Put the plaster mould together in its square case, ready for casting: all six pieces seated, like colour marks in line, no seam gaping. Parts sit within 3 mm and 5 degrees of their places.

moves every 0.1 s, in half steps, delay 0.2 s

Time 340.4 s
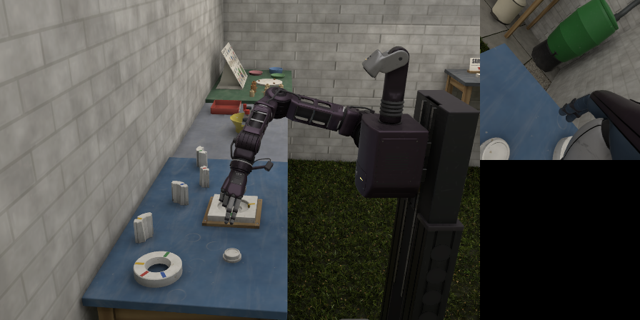C522 R494661543478597504483500401081t513489603i520589604m505590605r492534556l482532550e530603625

R503530498t500512501i500492501m500488500
R503552498m500488500
R503566498t500506500i500495500m500495500e494530494
R502572499t500503500i500495500m500497500e494532490
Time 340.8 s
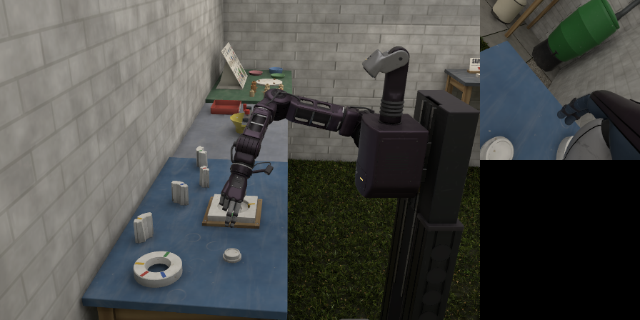C522 R494669543478597504483500401067t513500604i520581605m505578605r492534556l482532550e529606624

R502570499t500505500i500498500m500498500e495534492
R503554498t500511501i500496501m500494500r500500498l500501499e496532493
R503534498t499500500i500499500m500499500r500500499l500501500e497524495
R502514499t500497500r501500500e499510498
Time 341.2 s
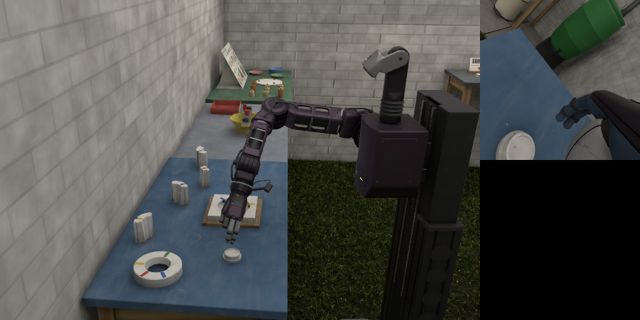C522 R494681543478597504483500401060t513505605i520578606m505576605r492534555l482532550e528613622

R502504499r500500501e500502500
hold
hold
R502512499
R502528499
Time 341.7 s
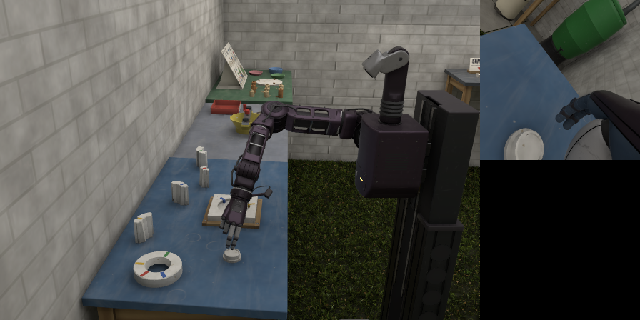C522 R494683543478597504483500401062t513502605i520577605m505576605r492534556l482533550e528615622

R502540499499500498500
R500544500
R502540499
R502530499e499512491
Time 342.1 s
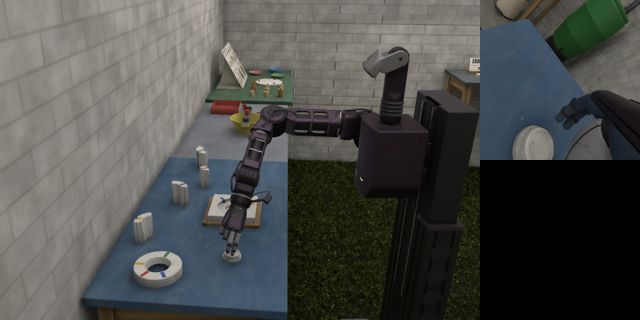C522 R494691543479598503483500401062t513502605i520577605m505576605r492534556l482533550e527620621

R502514499e498502494
R503504501e499500498
Re500500500
hold
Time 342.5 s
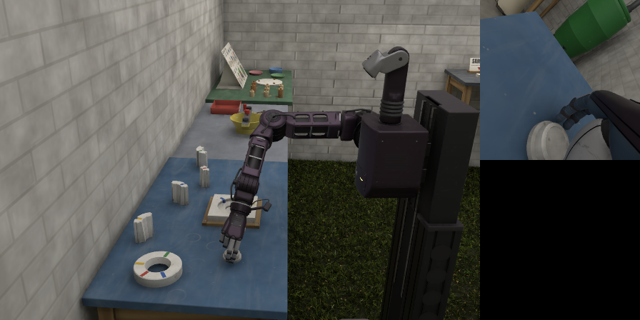C522 R494695543478598503483500401062t513502605i520577605m505576605r492534556l482533550e527622620

Rt500505500i500495500m500495500
hold
Ri500495500m500495500
Rt500504500i500495500m500495500
